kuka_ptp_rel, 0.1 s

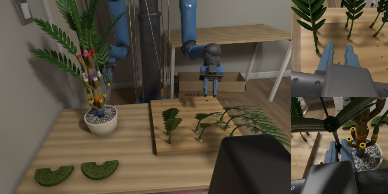R joints 17 -10 125 28 -51 -26, 555 -276 906, 93 10 -34, 10 -100 -2, 10. L joints 1 10 101 21 -59 -23, 665 155 854, 78 -30 -55, -35 -94 0, 26. Torso joints 578. Base. Camera 1266 -165 1264, -84 6 -55, 11 99 -6

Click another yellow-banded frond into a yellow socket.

R: PTP_REL {A1 -0.50, A2 -0.05, A3 0.31, A4 -5.12, A5 1.07, A6 5.05}
R: GRIP(0.5)
L: PTP_REL {A1 -0.32, A2 0.25, A3 -1.64, A4 -3.99, A5 1.97, A6 4.24}
